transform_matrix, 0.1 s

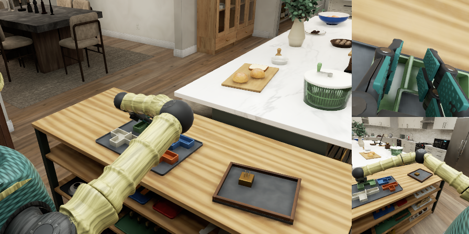R 958 127 54, 70 -11 -71, -16 -99 1, 32. Camera -224 -735 846, 76 45 -47, 50 -86 -2
matrix: 0.699 -0.156 0.698 0.958 -0.107 -0.988 -0.114 0.127 0.707 0.005 -0.707 0.054; gripper: 0.032

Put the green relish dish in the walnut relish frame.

matrix: 0.698 -0.156 0.699 0.957 -0.106 -0.988 -0.114 0.126 0.708 0.005 -0.706 0.054; gripper: 0.000
